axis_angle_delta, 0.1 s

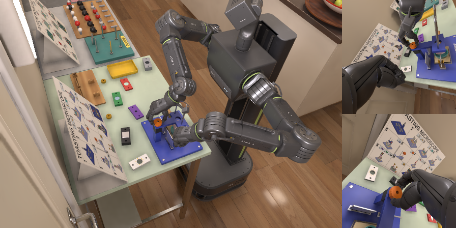R 493 110 145, 0 0 -100, 97 -26 0, 27, tips 12 19 104, 20 58 105, 5 58 105, -9 36 47, -18 35 42. L 473 279 201, 0 0 -100, -67 74 0, 0, tips 12 -35 104, 20 -42 105, 5 -42 105, -8 -35 51, -18 -34 46. Base. Camera 803 759 1046, -32 -56 -76, -90 43 6

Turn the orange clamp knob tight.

right position: 0.0 0.1 0.0; gripper: 1.2; thumb: 0.1 0.4 0.0; index: -0.1 -0.2 0.0; middle: 0.0 -0.2 0.0; ring: 0.0 0.0 0.0; little: 0.0 0.0 0.0
left position: 0.0 0.0 0.0; thumb: 0.0 -0.4 -0.1; index: -0.1 0.3 -0.1; middle: 0.0 0.1 -0.1; ring: 0.0 0.0 0.0; little: 0.0 0.0 0.0
base: 0.0 0.0 0.0
